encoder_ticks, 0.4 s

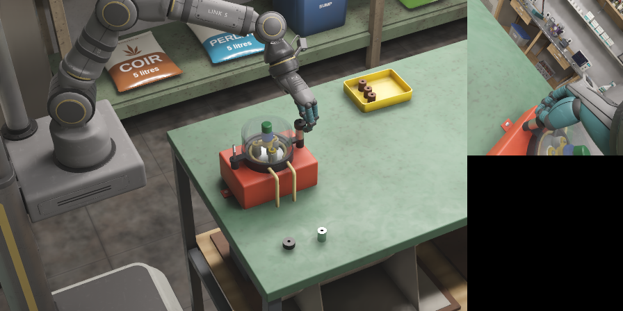R joints 19 24 -7 84 -35 55 75, 490 -290 133, 1 -1 -100, 11 -99 1, 1, tips 21 40 99, 19 52 105, 6 55 105. Torso joints 498. Base. Camera -146 -1448 1173, 29 70 -65, 91 -41 -5
2264,2319,1966,3009,1648,2676,2903,1,21,40,99,19,52,105,6,55,105,498,0,0,2048

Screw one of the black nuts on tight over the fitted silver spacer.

2264,2316,1967,3016,1649,2675,2901,36,9,12,105,20,59,106,6,59,105,498,0,0,2048
